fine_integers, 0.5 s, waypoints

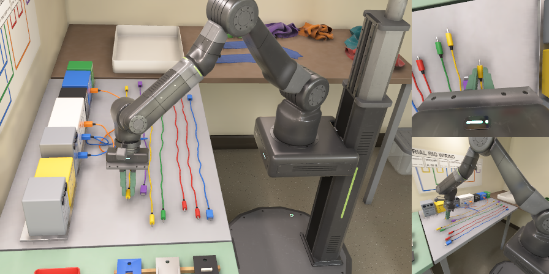R 612 272 833, 1 26 -97, 100 -6 0, 12. Base. Camera 564 1259 1689, -13 -82 -56, -99 11 6
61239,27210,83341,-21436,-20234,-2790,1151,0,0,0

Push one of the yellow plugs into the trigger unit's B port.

63758,25391,86121,-26608,-13808,-3586,0,-9,4,1
